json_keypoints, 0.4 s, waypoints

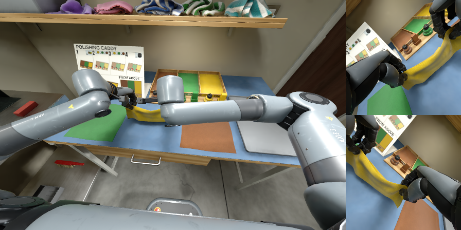R 493 63 930, 2 1 -100, 100 10 2, 0, tips 18 45 120, 25 58 125, 6 54 122, -14 43 57. L 500 235 929, 2 -1 -100, -99 16 -2, 0, tips 18 -45 120, 25 -61 124, 6 -61 125, -13 -55 121. Base. Head 5 49. Camera 128 7 1314, 66 5 -75, 8 -100 0
{"right": {"points": [489.9, 61.8, 1050.1, 482.6, 61.5, 929.9, 502.5, 63.5, 930.4], "thumb": [18.1, 45.4, 120.2], "index": [24.5, 58.5, 125.0], "middle": [5.6, 53.5, 122.5], "ring": [-13.5, 42.6, 56.8]}, "left": {"points": [497.7, 236.0, 1049.0, 490.4, 236.5, 928.8, 510.2, 233.4, 929.2], "thumb": [18.4, -45.2, 120.2], "index": [24.8, -60.9, 124.5], "middle": [5.6, -60.6, 124.6], "ring": [-13.3, -54.9, 120.7]}, "base": [0.0, 0.0, 0.000], "head": [0.082, 0.849]}

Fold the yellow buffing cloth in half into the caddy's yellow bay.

{"right": {"points": [489.0, 61.9, 1049.8, 481.9, 61.7, 929.6, 501.8, 63.6, 930.1], "thumb": [22.2, 71.4, 105.8], "index": [22.5, 37.3, 115.8], "middle": [5.6, 40.7, 115.2], "ring": [-13.4, 42.6, 56.7]}, "left": {"points": [498.0, 236.1, 1047.7, 490.5, 236.5, 927.6, 510.3, 233.4, 928.0], "thumb": [22.1, -71.1, 105.8], "index": [22.7, -39.5, 115.2], "middle": [5.6, -49.5, 119.3], "ring": [-13.4, -54.8, 120.8]}}
